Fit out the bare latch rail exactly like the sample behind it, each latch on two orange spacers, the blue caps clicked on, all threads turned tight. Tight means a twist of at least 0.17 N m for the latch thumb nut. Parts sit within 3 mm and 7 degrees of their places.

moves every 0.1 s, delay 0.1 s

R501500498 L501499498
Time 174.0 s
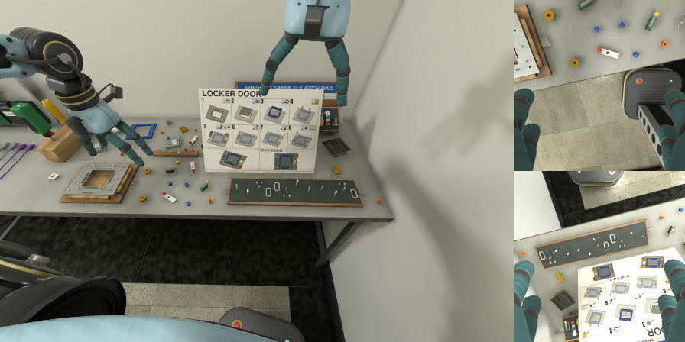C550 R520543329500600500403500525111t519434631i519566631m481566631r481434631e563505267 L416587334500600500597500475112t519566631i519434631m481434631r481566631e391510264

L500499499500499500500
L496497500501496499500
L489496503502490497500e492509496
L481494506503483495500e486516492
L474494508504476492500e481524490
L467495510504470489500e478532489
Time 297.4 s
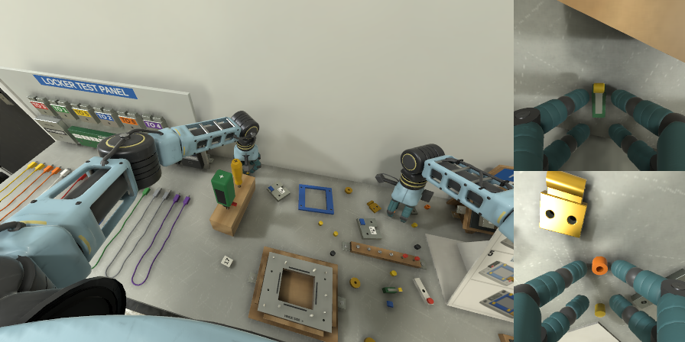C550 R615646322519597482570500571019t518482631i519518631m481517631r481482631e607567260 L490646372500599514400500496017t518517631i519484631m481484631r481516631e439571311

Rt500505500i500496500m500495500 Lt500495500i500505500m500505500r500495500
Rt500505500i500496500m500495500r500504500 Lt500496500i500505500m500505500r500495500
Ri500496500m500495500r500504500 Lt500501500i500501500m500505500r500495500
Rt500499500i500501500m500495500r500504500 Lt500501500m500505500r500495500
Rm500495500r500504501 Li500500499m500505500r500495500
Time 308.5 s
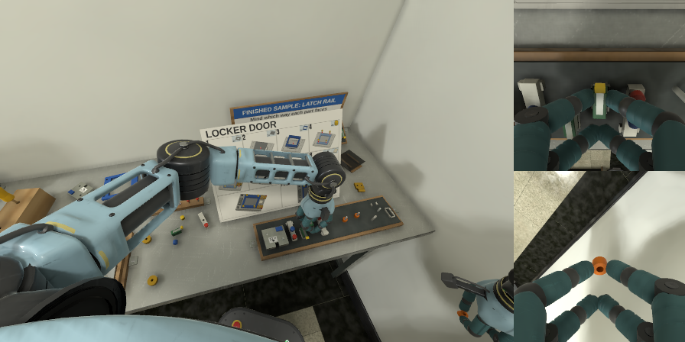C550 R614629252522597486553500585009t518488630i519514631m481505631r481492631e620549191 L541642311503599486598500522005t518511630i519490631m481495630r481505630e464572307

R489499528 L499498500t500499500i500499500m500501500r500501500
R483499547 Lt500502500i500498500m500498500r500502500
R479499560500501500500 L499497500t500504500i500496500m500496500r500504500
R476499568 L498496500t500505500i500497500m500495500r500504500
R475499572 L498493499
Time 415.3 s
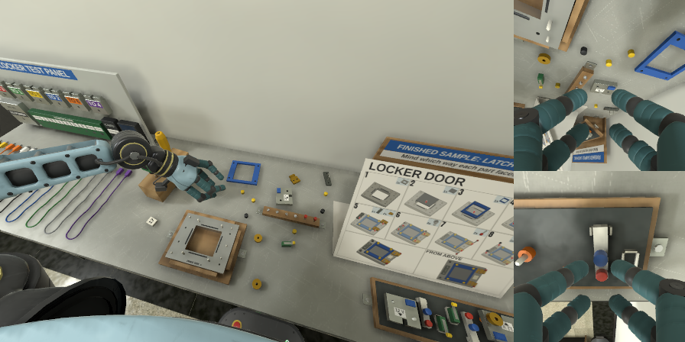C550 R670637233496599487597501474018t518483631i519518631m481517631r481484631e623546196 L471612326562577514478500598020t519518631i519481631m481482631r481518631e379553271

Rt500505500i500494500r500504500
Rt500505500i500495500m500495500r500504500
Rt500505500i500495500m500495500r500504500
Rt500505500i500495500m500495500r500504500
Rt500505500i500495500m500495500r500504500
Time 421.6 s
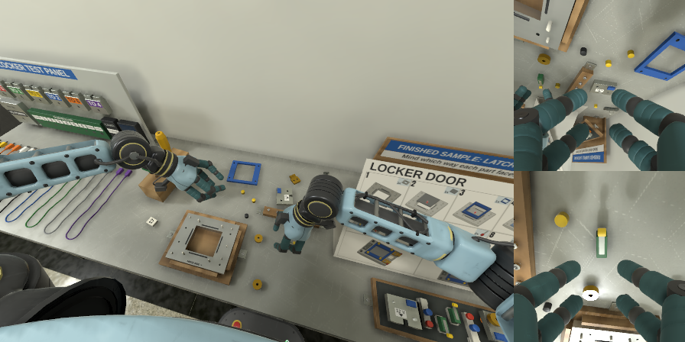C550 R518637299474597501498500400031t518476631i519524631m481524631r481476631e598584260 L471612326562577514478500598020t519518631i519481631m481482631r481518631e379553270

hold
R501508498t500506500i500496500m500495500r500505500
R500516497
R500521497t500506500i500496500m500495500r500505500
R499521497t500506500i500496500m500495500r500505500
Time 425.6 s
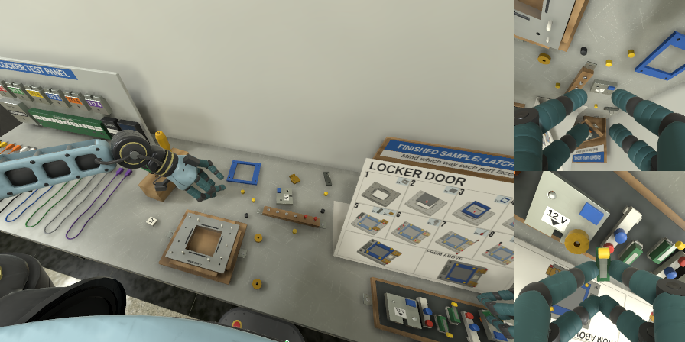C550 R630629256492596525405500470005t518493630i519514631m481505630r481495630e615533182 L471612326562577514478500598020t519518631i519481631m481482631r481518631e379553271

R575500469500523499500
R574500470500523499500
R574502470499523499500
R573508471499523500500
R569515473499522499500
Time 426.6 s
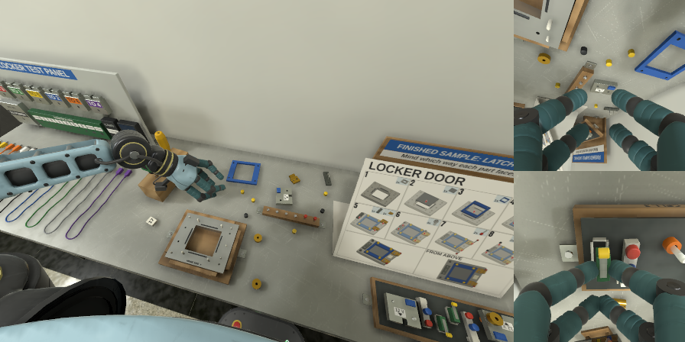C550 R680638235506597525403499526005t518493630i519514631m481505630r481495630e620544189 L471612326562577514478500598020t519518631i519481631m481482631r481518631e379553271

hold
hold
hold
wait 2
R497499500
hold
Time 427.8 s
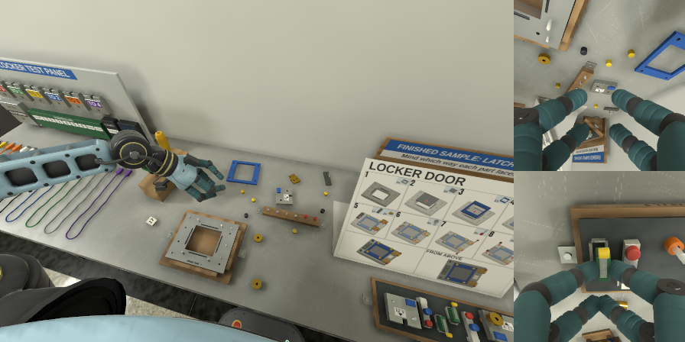C550 R680639236507597525404500526005t518493630i519515631m481505630r481495630e620544190 L471612326562577514478500598020t519518631i519481631m481482631r481518631e379553271

R502501497512501497500
R502502497512501497500
R502502497
R500502498
R498502499
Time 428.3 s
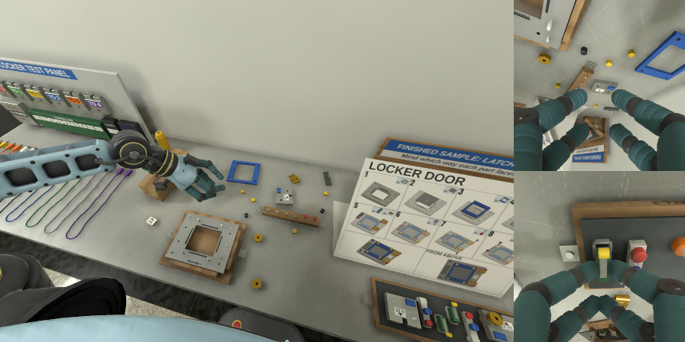C550 R681640236510593536404500527005t518493630i519515631m481505630r481495630e619545187 L471612326562577514478500598020t519518631i519481631m481482631r481518631e379553271

R498501499
R498500498
R499501498497500500500
R499502499494500501500
R500503501491500502500
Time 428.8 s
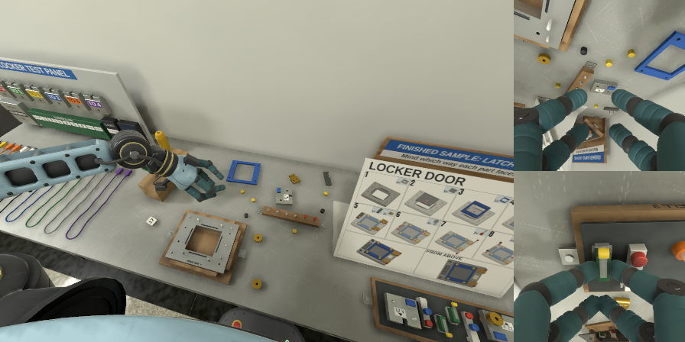C550 R680641235510593535404500527005t518493630i519515631m481505630r481495630e619545187 L471612326562577514478500598020t519518631i519481631m481482631r481518631e379553271

R500503502490500503500
R500502502
hold
hold
R499500499
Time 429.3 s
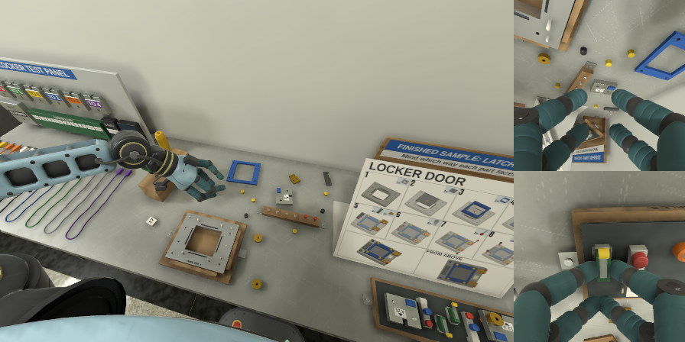C550 R681642235507597525404500527005t518493630i519514631m481505630r481495630e621546191 L471612326562577514478500598020t519518631i519481631m481482631r481518631e379553271

Rt501517491i499471484
hold
Rt500509496i500485493m500487493r500513493
R499499499t499500500i500501500m500499500r500499500
R499498499t500498500i500502500m500502500r500498500
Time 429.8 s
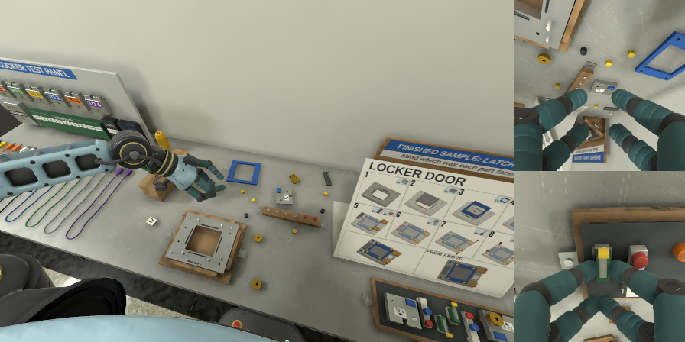C550 R681642235507597525404500527006t518492630i519515631m481505630r481494630e621546191 L471612326562577514478500598020t519518631i519481631m481482631r481518631e379553271

Rt500496500i500504500m500504500r500496500
R499497499t500489500i500510500m500513500r500489500
R499495499t500476500i500522500m500524501r500477501
R499488500t500469500i500531500m500534501r500467501
R498479501t501475500i500530499m500528500r500472500
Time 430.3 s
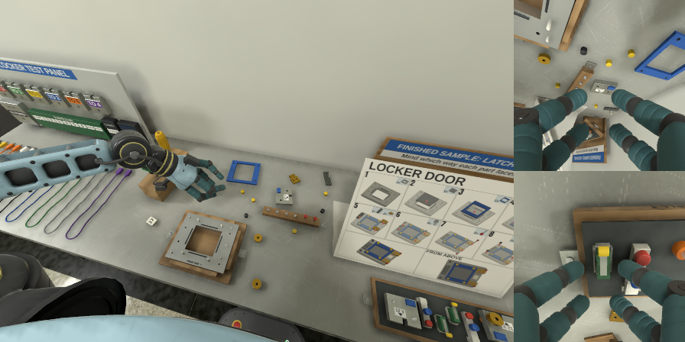C550 R681641235507597525404500527036t518473631i519526631m481522631r481478631e621546191 L471612326562577514478500598020t519518631i519481631m481482631r481518631e379553271

R492465508499499500500i500531498
R484449519498498500500
R473444533497498501500i500501500r500496500
R461449544497498501500i500491501m500502500
R449460549497498501500
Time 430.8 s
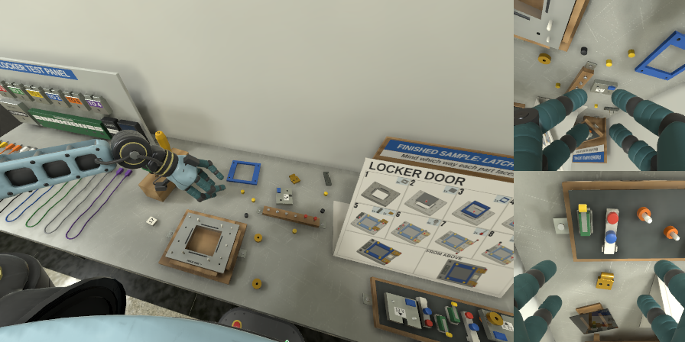C550 R675624243506597523403500526084t519454631i519555630m481545631r481455631e618540187 L471612326562577514478500598020t519518631i519481631m481482631r481518631e379553271

R439472548498497501500
R431482544498497501500
R425490538498497501500
R421496532498497501500i500499500
R418498527498497502500
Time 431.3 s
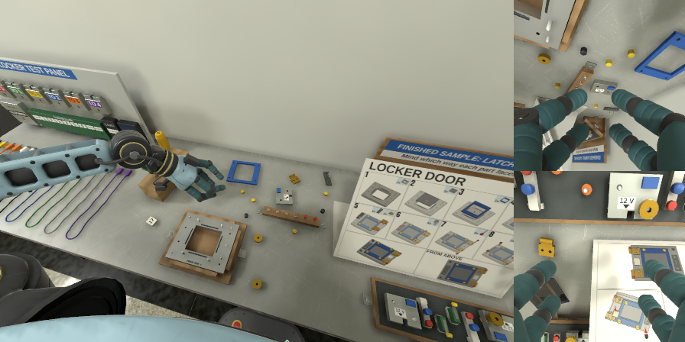C550 R649614262506598519403501522076t519454631i519547631m481546631r481454631e617534185 L471612326562577514478500598020t519518631i519481631m481482631r481518631e379553271

R416499523498497502500
R415500519498497502500
R415500517497497502500
R415500515
R415500514497498502500
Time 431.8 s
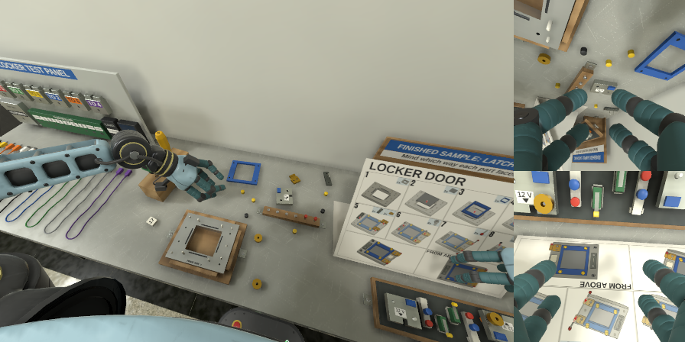C550 R615614271504599515402501518076t519454631i519546631m481546631r481454631e619535189 L471612326562577514478500598020t519518631i519481631m481482631r481518631e379553271

R415500514497497502500
R415500516
R416500518498497501500e508567571
R417499521498498501500e495571584
R419499525498497501500e480566592
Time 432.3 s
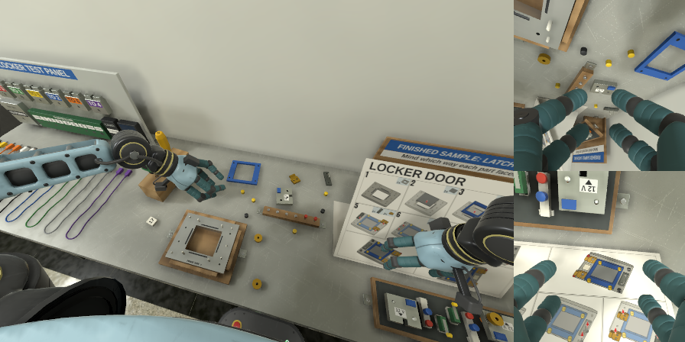C550 R579614278502599511401500515076t519454631i519546631m481546631r481454631e625555209 L471612326562577514478500598020t519518631i519481631m481482631r481518631e379553271

R421499531498497501500e465557595
R423499537497497501500e456539593
R427499544497497501500e451517588
R432500551498497501500e449499580
R440504558498497501500e447493568
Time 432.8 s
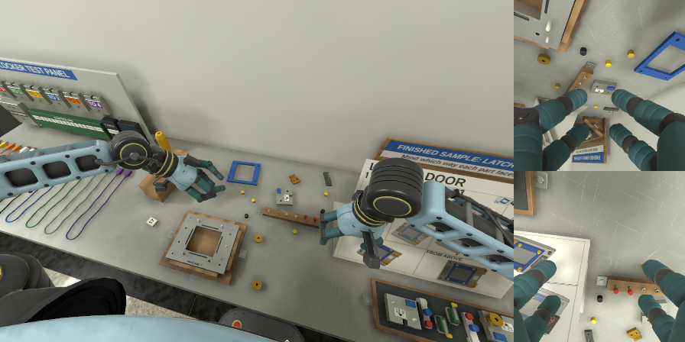C550 R548615293501600506401500512076t519454631i519546631m481546631r481454631e613576247 L471613326562577514478500598020t519518631i519481631m481482631r481518631e379553271

R449508564499497501500
R458514569499497501500
R466522572499497501500
R474532571499497501500
R482542567499498501500
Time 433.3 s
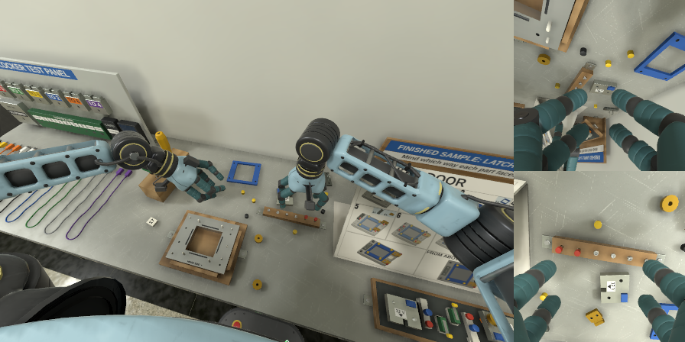C550 R528620321501600502400501508076t519454631i519546631m481546631r481454631e590574272 L471613326562577514478500598020t519518631i519481631m481482631r481518631e379553270

R489547555500498501500
R495547537500498501500
R499537520
R502522509
hold
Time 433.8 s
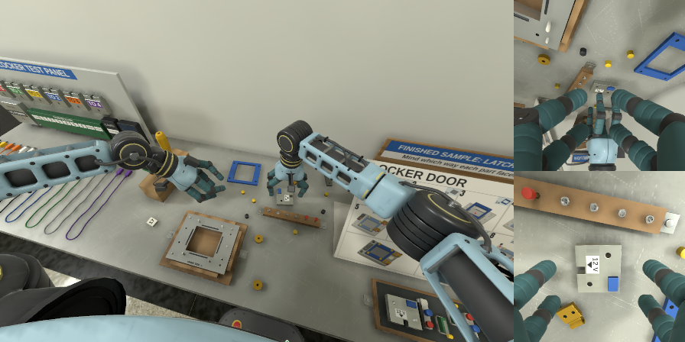C550 R524638340501600499400501506076t519454631i519546631m481546631r481454631e569576278 L471613326562577514478500598020t519518631i519481631m481482631r481518631e380553270

hold
hold
R501500499
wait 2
R502500498
hold
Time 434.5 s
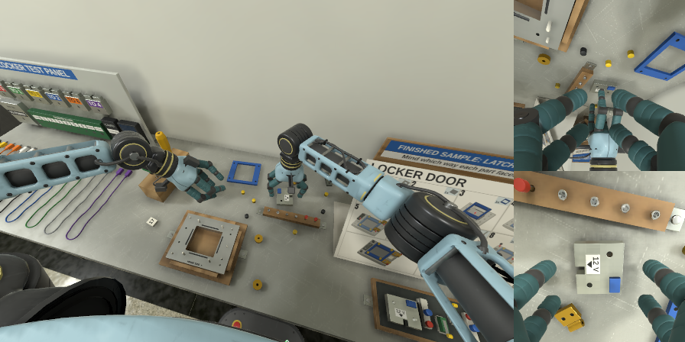C550 R524639340501600500400501505076t519454631i519546631m481546631r481454631e568576278 L471613326562577514478500598020t519518631i519481631m481482631r481518631e380553270

R502499498
hold
hold
hold
R501508499t500505500i500495500m500496500r500505500 L512504489500504503500t500506500i500495500m500494500r500506500
R500516499500500501500 L525509478499510507500t500512500i500488500m500487500r500513500
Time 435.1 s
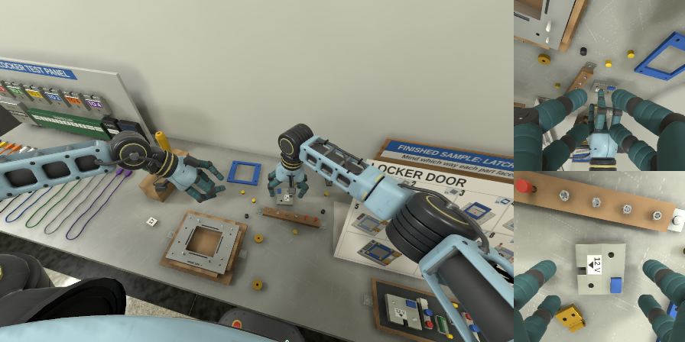C550 R525639340501600500400501505076t519454631i519546631m481546631r481454631e569577278 L471613326562577514478500598020t519518631i519481631m481482631r481518631e380553270

R500521499t500505500i500495500m500495500r500505500 L541516463498516511500
R500521499t500505500i500495500m500495500r500505500 L550520451499521515500
R501517499t500505500i500495500m500495500r500505500 L553519440500524517500
R501511499t500505500i500495500m500495500r500505500 L551516432501525517500
R500506498t500505500i500495500m500495500r500505500 L545514426502525517500e554524552
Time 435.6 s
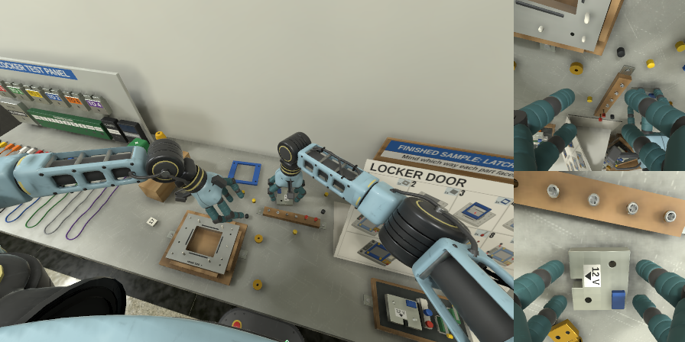C550 R524647340500600500400500506061t519462631i519539631m481540631r481461631e566579277 L486619310551586500501500600044t519530631i519470632m481470631r481530631e388560284

R500502498t500505500i500495500m500495500r500505500 L539516423503525517500e563524550
Rt500501500i500495500m500495500r500505500 L531525424505525517500e571526544
Rt500499500i500499500m500499500r500505500 L524533428505524516500
Rt500507499i500489499m500489498r500510498 L516538444505521514500
R501498499t500516497i500478495m500478495r500521495 L510536462505517510500
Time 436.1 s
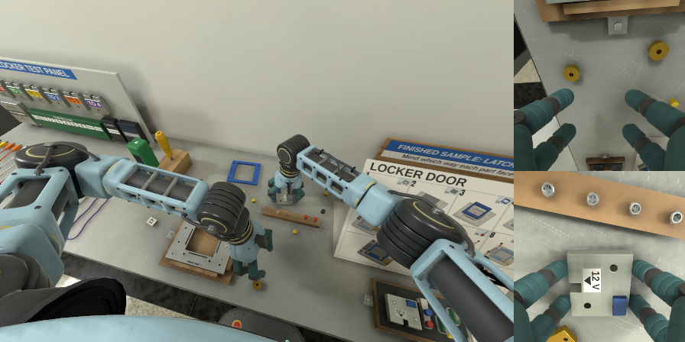C550 R524648340500600500400500505054t519465631i519535631m481535631r481466631e566580277 L501629280526596490536500593044t519530631i519470631m481470631r481530631e414571304

R501493499t500522495i500469491m500468491r500531491 L505525479503511506500
R500483497500501500500t500520495i500469491r500530491
R500462489500507500500 L500504496
R501443477500513500500
R505436460500518500500
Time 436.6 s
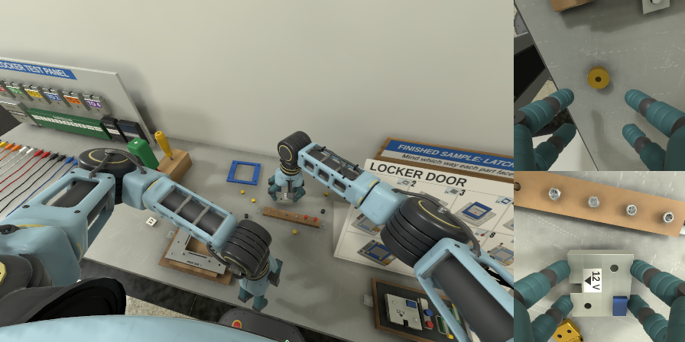C550 R524643339500600500400500508049t519468631i519534631m481534631r481468631e568579277 L503638270515598491550500587044t519530631i519470631m481469631r481530631e426577306

R508439444500520500500
R514450432499521500500
R520460426499521500500e551495477
R529471425499521500500e557484473
R538479425498521500500e560481465
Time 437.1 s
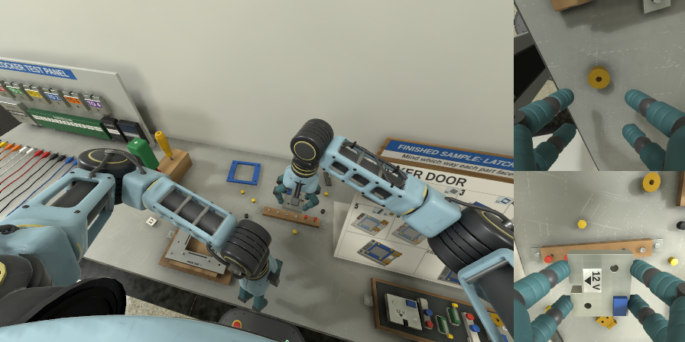C550 R527620318499600501406499535049t519468631i519534631m481534631r481468631e588578271 L503638270515598491550500587044t519530631i519470631m481469631r481530631e426577306

R549487429498521500500
R557492434498521500500
R565497443498522500500
R571499451498522499500
R577500460498521499500
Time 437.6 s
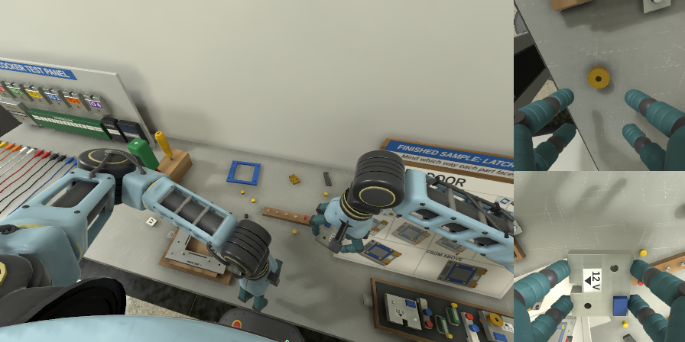C550 R547615290499600502421498561049t519468631i519534631m481534631r481468631e612572250 L503639270515598491550500587044t519530631i519470631m481469631r481530631e426577306

R580499467498521499500
R582499473498521499500
R583499477499521499500
R584499480499521499500
R584499481499521499500
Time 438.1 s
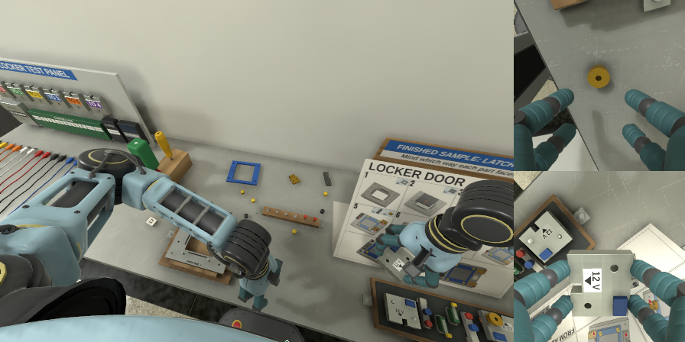C550 R581615277499600500443499582049t519468631i519534631m481534631r481468631e625557214 L503639270515598491550500587044t519530631i519470631m481469631r481530631e426577307

R584498481500521499500
R583498481500521499500
R583498478500521499500
R582499475500521499500e491487478
R580501469500521499500e491488481
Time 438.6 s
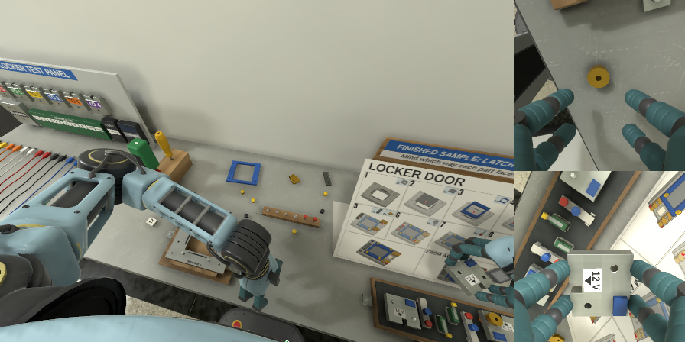C550 R616615269499600500471499596049t519468631i519534631m481534631r481468631e622543194 L503639270515598491550500587044t519530631i519470631m481469631r481530631e426577307

R576504464500521499500e492491484
R570510456499521499500
R564517451500521499500
R554529446500521499500
R544539445499521499500
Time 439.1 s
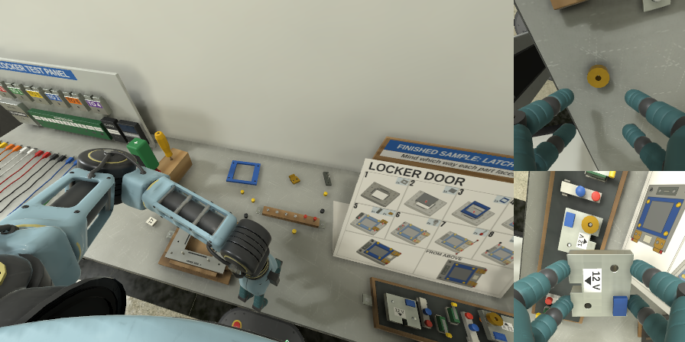C550 R648618254498600500501500600049t519468631i519534631m481534631r481468631e618538187 L503639270515598491550500587044t519530631i519470632m481469631r481530631e425577307

R529542456499518498500
R516540470499514499500
R506527485
R501514494
R499504498500501499500
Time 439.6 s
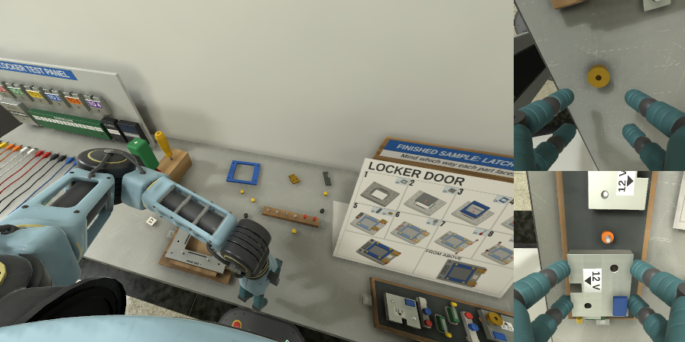C550 R661634237499600500525500597049t519468631i519534631m481534631r481468631e618539187 L503639271515598491550500587044t519530631i519470631m481469631r481530631e425577307

hold
hold
hold
hold
R498499500
R497499501 L497500500
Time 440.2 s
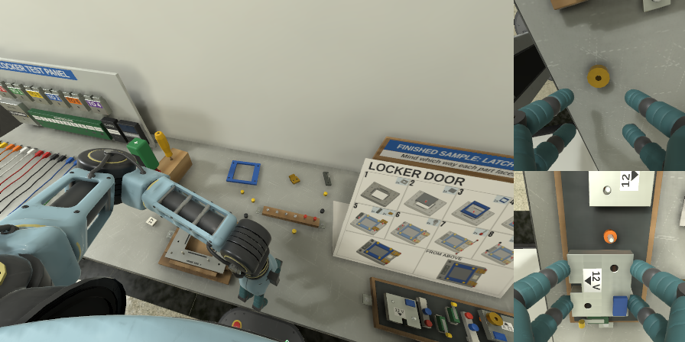C550 R661635237500600500526500597049t519468631i519534631m481534631r481468631e618539188 L503639270515598491550500587044t519530631i519470631m481469631r481530631e425577307

R496498501
R497498500
hold
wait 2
R496499500
R494499500
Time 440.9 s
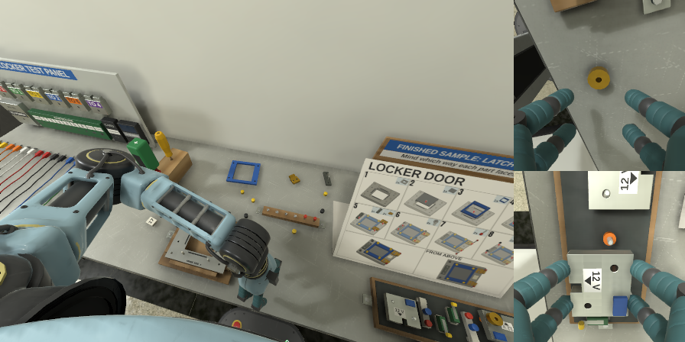C550 R661635237500600500526500597049t519468631i519534631m481534631r481468631e618539188 L503639271515598491550500587044t519530631i519470631m481469631r481530631e425577307

R492499500
R492499501
R492499501500499500500
R491499501
R492500500
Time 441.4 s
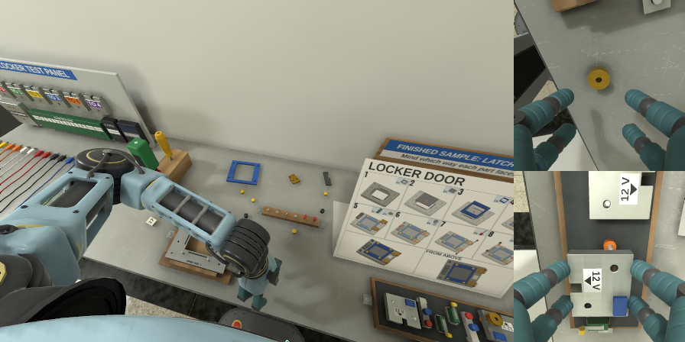C550 R658635238500600500525500597049t519468631i519534631m481534631r481468631e618538187 L503639271515598491550500587044t519530631i519470631m481469631r481530631e425577307

R495502500
R497505499
R498506499
R499506499
R499506500
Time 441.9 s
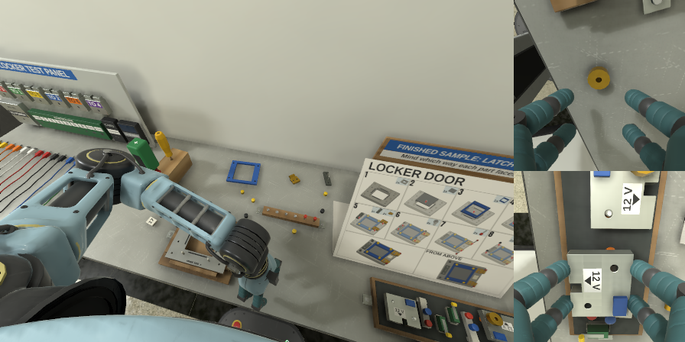C550 R657637238500600500524500597049t519468631i519534631m481534631r481468631e618539187 L503639271515598491550500587044t519530631i519470631m481469631r481530631e425577307

R499506500
R499506499
R499506499
R499505499
R498505499
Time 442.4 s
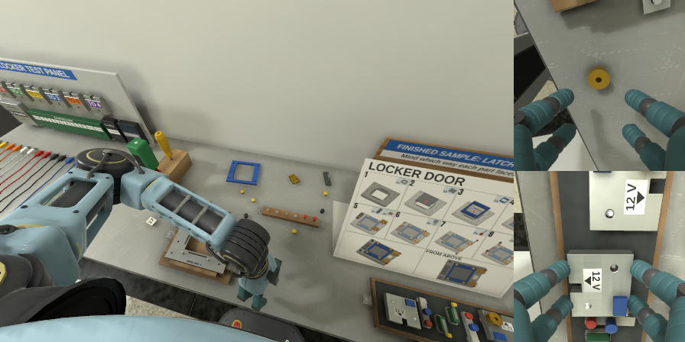C550 R657640238500600500525500597049t519468631i519534631m481534631r481468631e619540188 L503639271515598491550500587044t519530631i519470631m481469631r481530631e425577307

hold
hold
hold
hold
hold
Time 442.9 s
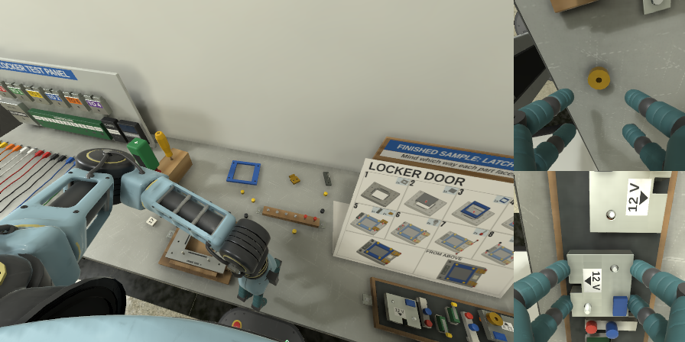C550 R657641238500600500525500597049t519468631i519534631m481534631r481468631e619540189 L503639271515598491550500587044t519530631i519470631m481469631r481530631e425577307

hold
hold
R499500500t500514497i500476494m500477494r500522494 L499508499t500495500i500506500m500505500r500495500
R499499500t500505499i500492499m500492499r500508499 L498516499
Rt500499500i500501500m500501500r500499500 L498521499t500495500i500506500m500505500r500495500
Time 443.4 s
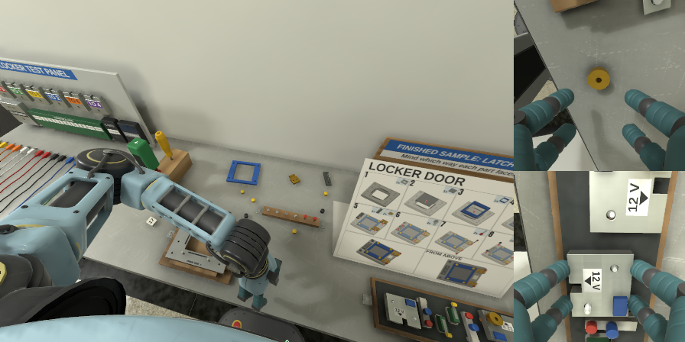C550 R657641238500600500525500597049t519468631i519534631m481534631r481468631e619540189 L503639271515598491550500587042t519529631i519470632m481470631r481530631e425577307

R499498500t500497500i500503500m500503500r500497500 L498521499t500495500i500506500m500506500r500494500
R499496499t500495500i500505500m500505500r500495500 L499516499501499500500t500495500i500506500m500506500r500494500
R499494499t500494500i500506500m500505500r500494500 L499512499t500495500i500506500m500506500r500494500
Ri500503500m500503500r500496500 Lt500495500i500506500m500506500r500494500
Rt500498500 Lt500495500i500506500m500506500r500494500
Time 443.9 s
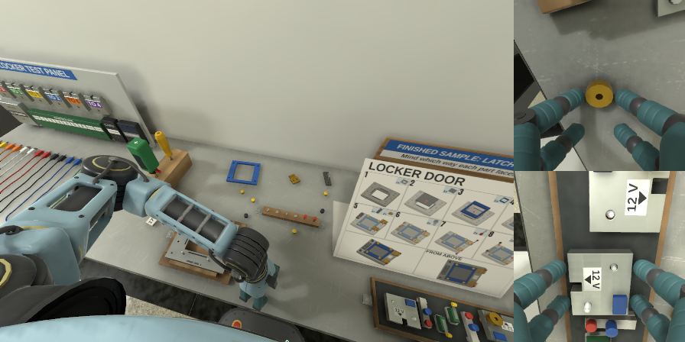C550 R656640238500600500524500597060t519462631i519539631m481538631r481462631e619540189 L503647270515599492550500587025t519521631i519480632m481479631r481521631e425581305

Lt500499500i500501500m500506500r500494500
R499497500 Lt500501500i500501499m500506500r500494500
R494485502 Lm500506500r500494500
R485473506500500499500 Lm500506500r500494500
R464470514e491487487 Lm500506500r500494500
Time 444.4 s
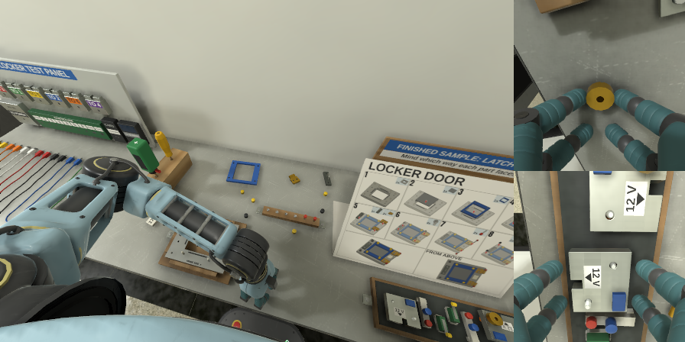C550 R656639238500600500525500597063t519460631i519540631m481540631r481461631e618539188 L502648270515599492549500587022t519520631i519482631m481487631r481513631e425581305

R444475522500500498500e492489489 Lm500506500r500494500
R429484528499500498500e496494495 Lt500498499i500502499m500502499r500498499
R422492531499500498500 Lt500495498i500507498m500505497r500495497
R420497532499500498500 L499499500t500492497i500512496m500510494r500490494
R419500532500500498500 Lt500492498i500512496
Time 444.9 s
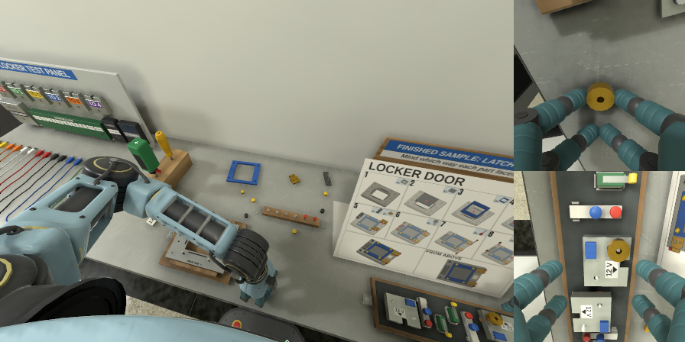C550 R635630247503600499525500597063t519460631i519540631m481540631r481461631e616535185 L503648270515599492549500587021t519519631i519482631m481493631r481507631e425581305

R419500533500500498500
R418500532 L499497499
R419499532500500499500 L499493499
R419499532500500498500 L498487501500499500500
R420499533500501498500 L494472511500491500500e489484504
